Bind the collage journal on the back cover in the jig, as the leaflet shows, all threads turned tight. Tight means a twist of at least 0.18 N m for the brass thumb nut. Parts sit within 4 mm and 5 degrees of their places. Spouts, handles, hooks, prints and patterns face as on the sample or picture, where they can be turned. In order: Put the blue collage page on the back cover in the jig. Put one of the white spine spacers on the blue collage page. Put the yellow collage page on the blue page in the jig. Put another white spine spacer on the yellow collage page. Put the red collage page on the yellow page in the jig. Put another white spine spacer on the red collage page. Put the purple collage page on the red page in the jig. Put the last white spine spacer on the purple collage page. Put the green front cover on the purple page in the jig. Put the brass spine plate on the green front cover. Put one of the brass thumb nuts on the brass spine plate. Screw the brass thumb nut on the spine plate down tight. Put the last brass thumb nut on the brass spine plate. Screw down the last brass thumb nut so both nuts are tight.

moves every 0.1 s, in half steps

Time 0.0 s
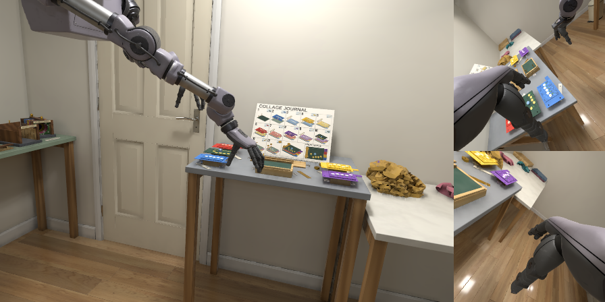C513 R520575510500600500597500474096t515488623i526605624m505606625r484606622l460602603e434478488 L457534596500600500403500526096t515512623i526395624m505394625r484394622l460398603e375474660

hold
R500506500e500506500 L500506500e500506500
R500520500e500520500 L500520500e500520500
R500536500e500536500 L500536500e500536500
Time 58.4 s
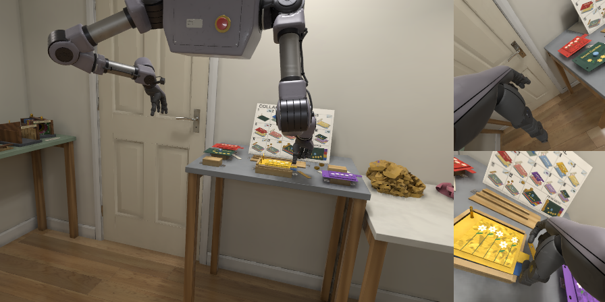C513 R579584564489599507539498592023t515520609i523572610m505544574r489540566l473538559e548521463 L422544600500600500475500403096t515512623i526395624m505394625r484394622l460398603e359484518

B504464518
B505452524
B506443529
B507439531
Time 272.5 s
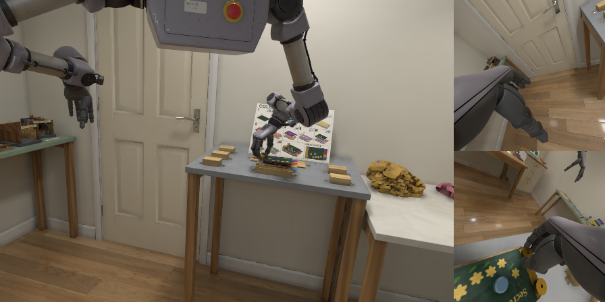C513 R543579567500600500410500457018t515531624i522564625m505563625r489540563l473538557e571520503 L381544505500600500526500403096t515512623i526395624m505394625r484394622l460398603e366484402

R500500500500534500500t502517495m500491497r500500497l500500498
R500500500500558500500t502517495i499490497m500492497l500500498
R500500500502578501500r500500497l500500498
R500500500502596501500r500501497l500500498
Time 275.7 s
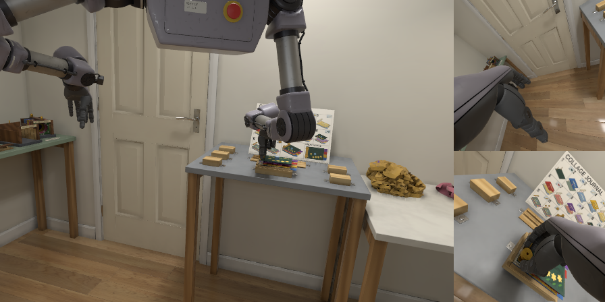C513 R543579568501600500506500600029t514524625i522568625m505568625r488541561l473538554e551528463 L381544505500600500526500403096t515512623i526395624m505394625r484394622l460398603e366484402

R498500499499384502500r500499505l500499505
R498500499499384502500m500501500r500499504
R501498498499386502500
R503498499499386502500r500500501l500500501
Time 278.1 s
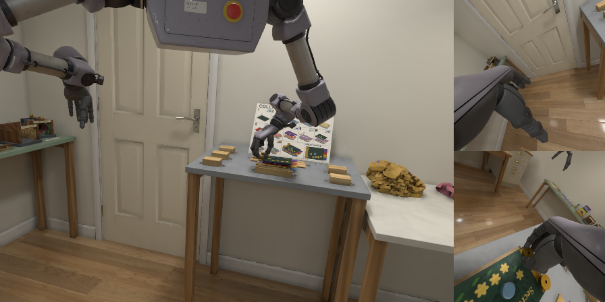C513 R543579567500600499402500478017t515533624i522564625m505565625r488541557l473538553e576519499 L381544505500600500526500403096t515512623i526395624m505394625r484394622l460398603e366484402

R500500500500566500500l500501498
R499500502500576500500
R499500502503582499500r500501499l500501499
R499500502503582499500t503525490i499488496m500487495l500501499
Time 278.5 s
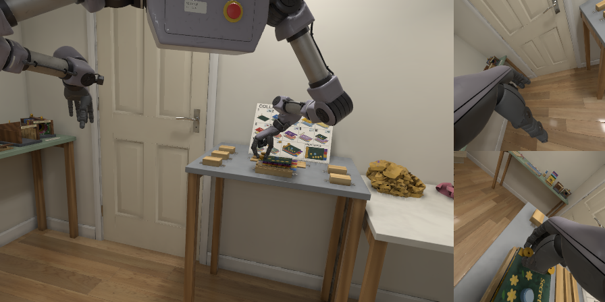C513 R543579567500600500405500531017t515532624i522564625m505565625r488542556l472539551e584516487 L381544505500600500526500403096t515512623i526395624m505394625r484394622l460398603e366484402

R499500502502582501500t504526489i499487495m500487494
R499500504502584501500t504529488i499486495m500485494
R499500504500580500500
R499498504501572498500m500486494
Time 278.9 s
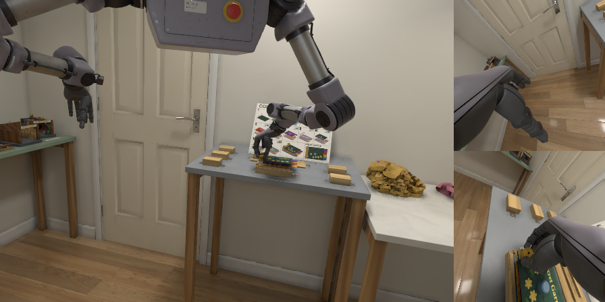C513 R542579567499600499437500578016t515532624i522563625m505564625r488543556l472540551e580518473 L381544505500600500526500403096t515512623i526395624m505394625r484394622l460398603e366484402

R499498504501558498500
R501500503501544498500
R501500506501534498500
R501500503500532500500
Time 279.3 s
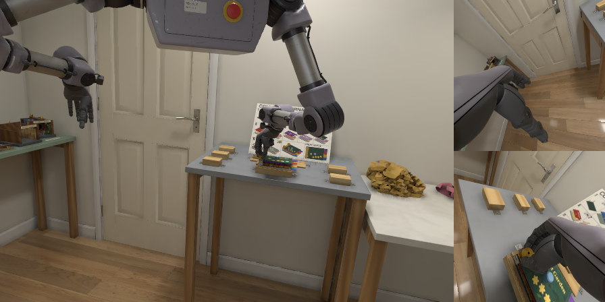C513 R542579567500600500464500593016t515532624i522563625m505564625r488543556l472540551e570522466 L380544505500600500526500403096t515512623i526395624m505394625r484394622l460398603e366484402

R502500504500534500500
R502500504500534500500
R502502504499534497500
R502502504499534497500
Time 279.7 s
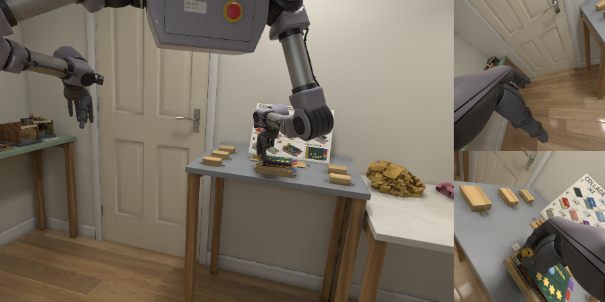C513 R542579567500600500487500599016t514532624i522563625m505564625r488543556l472540551e562525464 L380544505500600500526500403096t515512623i526395624m505394625r484394622l460398603e366484402

R502502504499530497500
R502500504500520500500
R502500504500514500500
R502500504500512500500
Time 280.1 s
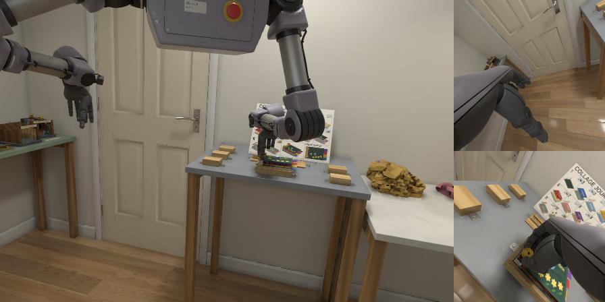C513 R542579567499600501502499600016t514532624i522562625m505564625r488543556l472540551e556527463 L380544505500600500526500403096t515512623i526395624m505394625r484394622l460398603e366484402

R502502504498512499500
R503500502498510499500t506530487i499488496
R503500502499510497500
R503500502501512498500
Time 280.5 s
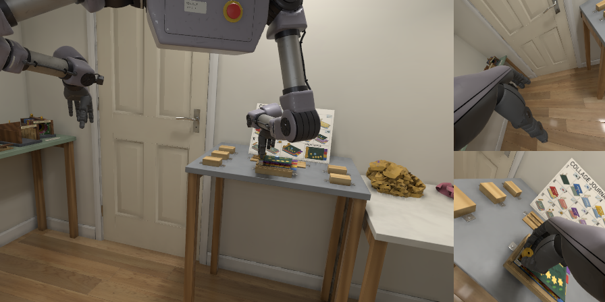C513 R542579567500600500509500600016t514532624i522563625m505564625r488543556l472540551e553528462 L380544505500600500526500403096t515512623i526395624m505394625r484394622l460398603e366484402

R502502504500512500500
R502502504498512499500
R502500504498512499500
R502500504498512499500
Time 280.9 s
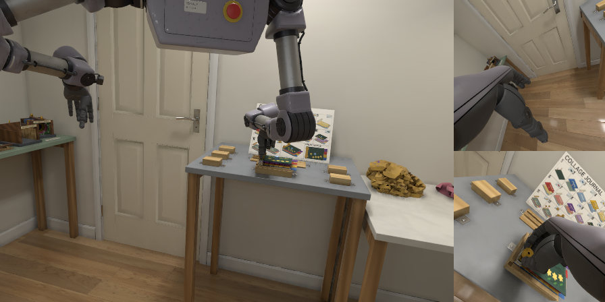C513 R542579567500600500518500598016t514532624i522562625m505564625r488543556l472540551e550528462 L380544505500600500526500403096t515512623i526395624m505394625r484394622l460398603e366484402

R503500502500510500500
R503502502500510500500
R503502502498512499500
R502500504498512499500
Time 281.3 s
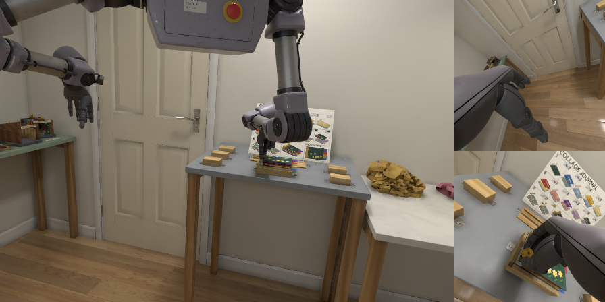C513 R542579567500600500525500597016t514532624i522562625m505564625r488543556l472540551e548529463 L380544505500600500526500403096t515512623i526395624m505394625r484394622l460398603e366484402

R503500502498512499500
R503502502498512499500
R503502502498518499500
R503500502500526500500
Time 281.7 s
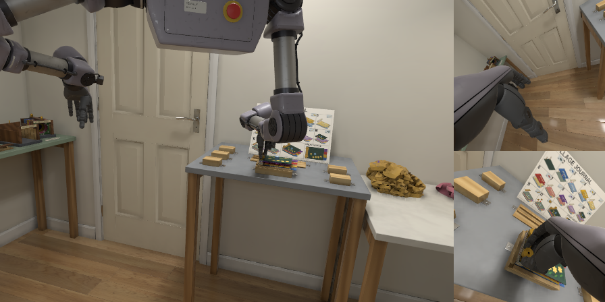C513 R542579567500600500536500593016t514532624i522562625m505564625r488543556l472540551e545529463 L380544505500600500526500403096t515512623i526395624m505394625r484394622l460398603e366484402

R503500502500532500500
R503502502498534499500
R505502503498534499500t507530487
R503500502498534499500
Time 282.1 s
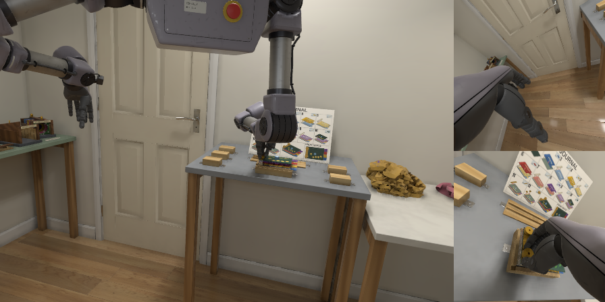C513 R542579568499600501557500582017t513532624i522562625m505564625r488543556l472540551e539530465 L380544505500600500526500403096t515512623i526395624m505394625r484394622l460398603e366484402

R503500502498534499500
R503500502498536499500
R504500501498536499500
R504502501498534499500
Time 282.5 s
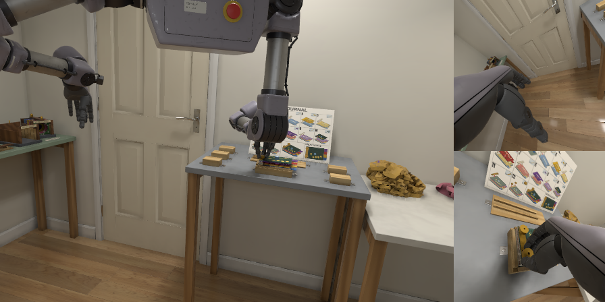C513 R542579568499600501575500566016t514532624i522562625m505564625r488543556l472540551e533531469 L380544505500600500526500403096t515512623i526395624m505394625r484394622l460398603e366484402

R504500501498534499500
R504500501498536499500t509531487
R504500501498530499500
R504500501498522499500
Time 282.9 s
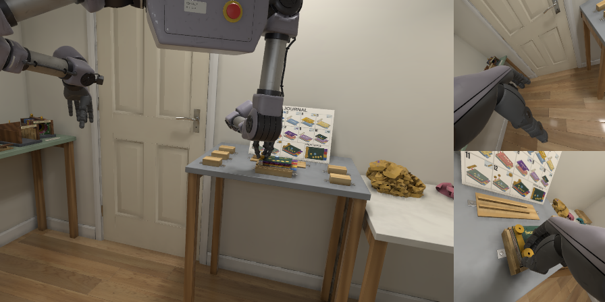C513 R542579568500600501587500549016t514531624i522562625m505564625r488543556l472540551e529532473 L380544505500600500526500403096t515512623i526395624m505394625r484394622l460398603e366484402

R504500501498516499500
R504500501497514501500
R504502501497512501500
R504500501498512499500
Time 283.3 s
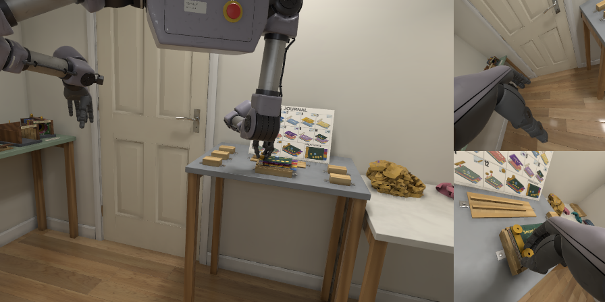C513 R542579568499600501591500541016t514531624i522561624m505564625r488543556l472540551e528532475 L380544505500600500526500403096t515512623i526395624m505394625r484394622l460398603e366484402

R502500501500500500500
hold
R503500499
hold
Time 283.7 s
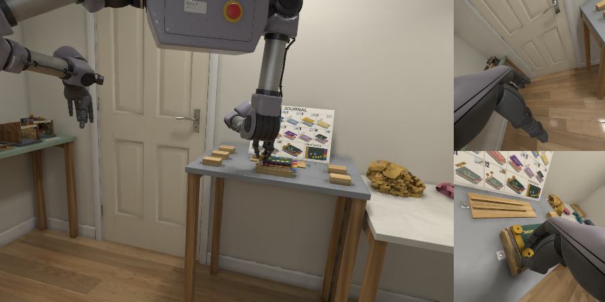C513 R542579568499600502591500542016t515532624i522561625m505564625r488543556l472540551e528532475 L380544505500600500526500403096t515512623i526395624m505394625r484394622l460398603e366484402

hold
hold
R502500501498508499500
R502500501498516499500
R502500501498518499500
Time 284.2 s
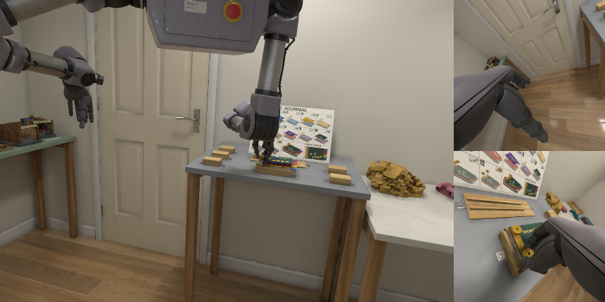C513 R542579568500600502593500536016t514532624i522561625m505564625r488543556l472540551e527532476 L380544505500600500526500403096t515512623i526395624m505394625r484394622l460398603e366484402

R503500499499518502500
R503500499
hold
Rt510531486
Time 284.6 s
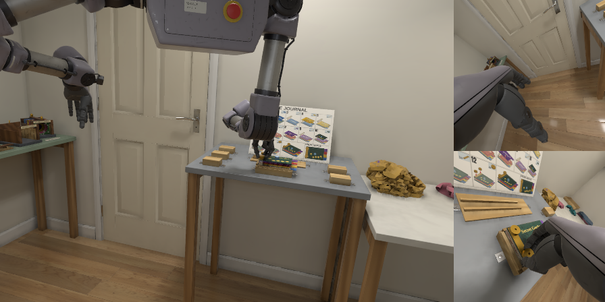C513 R542579568499600502595500531016t514532624i522561625m505564625r488543556l472540551e527532478 L380544505500600500526500403096t515512623i526395624m505394625r484394622l460398603e366484402

R503500499498502499500
hold
hold
Rt506524491i499492497m500489495
Rt502508498i500497499m500496499
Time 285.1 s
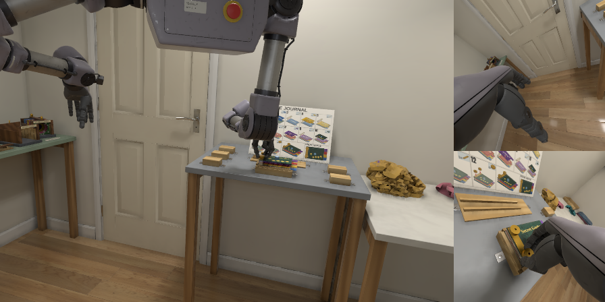C513 R542579568500600502595500531017t515531624i522562625m505565625r488543556l472540551e527532478 L380544505500600500526500403096t515512623i526395624m505394625r484394622l460398603e366484402

Rt499500500i500501500m500501500
Rt500499500
R502500501i500501500m500501500
Rt501501499i500501500m500501500
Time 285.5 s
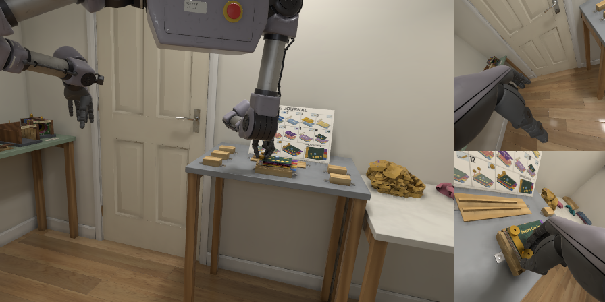C513 R543579568500600502595500531022t514528625i522563625m505566625r488543556l472540551e527532478 L381544505500600500526500403096t515512623i526395624m505394625r484394622l460398603e366484402

Rt501499499i500503500m500503500
Rt501494499i501508500m500507500r500499503l500499502
Rt501491499i501509500m500507500r500499505l501498505
Rt500493500i501506500r500499505l501498507
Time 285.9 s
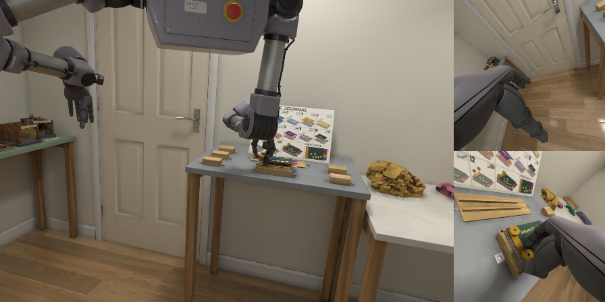C513 R543579568500600502595500531035t515522624i523571625m505572625r488542559l473538554e527532478 L381544505500600500526500403096t515512623i526395624m505394625r484394622l460398603e366484402

Rt500498500m500501500r500499506
Rt500501501i500500501r500499505l500500504
Rr500499504l500500502
hold
hold
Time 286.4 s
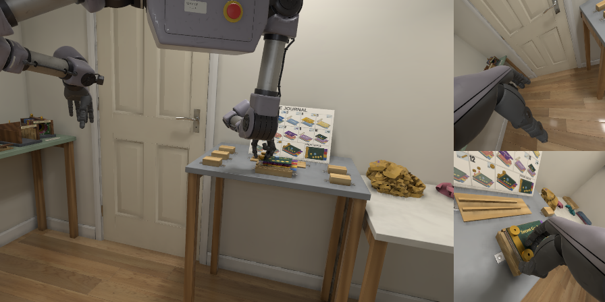C513 R543579568500600501595500531036t515521625i523572626m505573625r489540566l473538559e527532478 L381544505500600500526500403096t515512623i526395624m505394625r484394622l460398603e366484402

Rr500500501
hold
R500498500
R500486500i500501500
R502474501500496500500
R502470511500484500500
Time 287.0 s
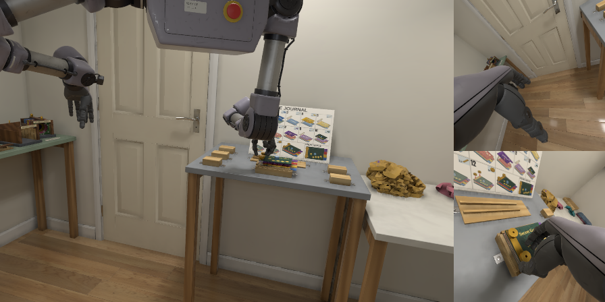C513 R543575568500600501595500533037t515521625i523573626m505573625r489540566l473538559e527532478 L381544505500600500526500403096t515512623i526395624m505394625r484394622l460398603e366484402

R507476522498472499500
R510486533498466499500
R510494535500464500500
R510500535500462500500
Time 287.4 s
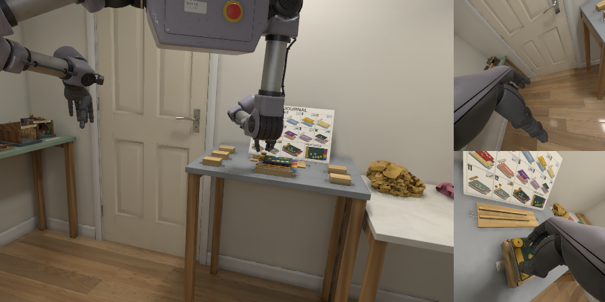C513 R544573575500600501584500555037t515521625i523573626m505573625r489540566l473538559e531532480 L381544505500600500526500403096t515512623i526395624m505394625r484394622l460398603e366484402

R510502535500464500500
R512504537500464500500
R510508535500466500500
R507518522498476499500
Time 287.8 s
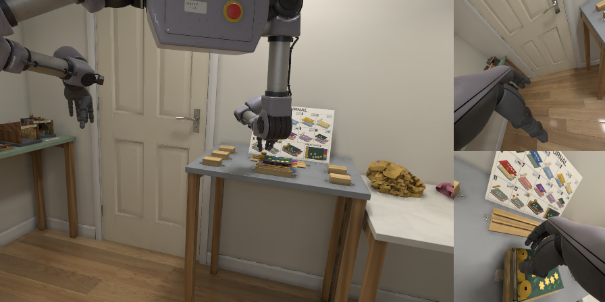C513 R547574582500600500568500574037t515521625i523573626m505573625r489540566l473538559e539532482 L381544505500600500526500403096t515512623i526395624m505394625r484394622l460398603e366484402

R502526511500486500500
R501526503
R500520500
R500510500500500500500
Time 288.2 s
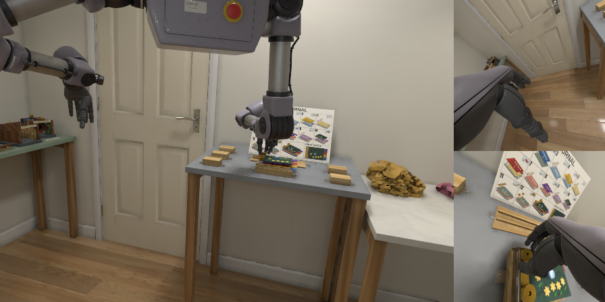C513 R547579583500600500564500577037t515521625i523573626m505573625r489540566l473538559e540532483 L381544505500600500526500403096t515512623i526395624m505394625r484394622l460398603e366484402

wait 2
Rt500502500i500497500m500499501
Rt500506500i499494500m500496501
Ri499494500m500495500
Rt500505500i499494500m500494500
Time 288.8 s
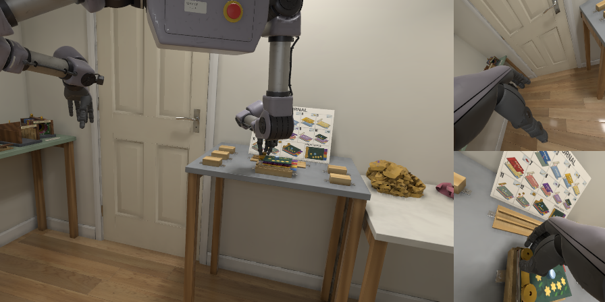C513 R547579583500600500564500577028t515526625i522568626m505569626r489540566l473538559e540532483 L381544505500600500526500403096t515512623i526395624m505394625r484394622l460398603e366484402

Rt500505500i499493500m500494500
Rt499500500i499494500m500494500
Ri499493500m500494500
Ri500498499m500494499
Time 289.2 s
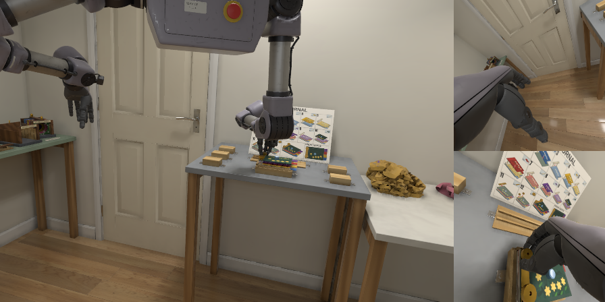C513 R547579583500600500564500577021t515526625i522562626m505563626r489540566l473538559e540532483 L381544505500600500526500403096t515512623i526395624m505394625r484394622l460398603e366484402

Rm500494500
Rt501508498i499494498m500497498
Rt502520495i499488497m500493497r500500498l500500499
Rt502526492i499485496m500490495r500500497l500500497
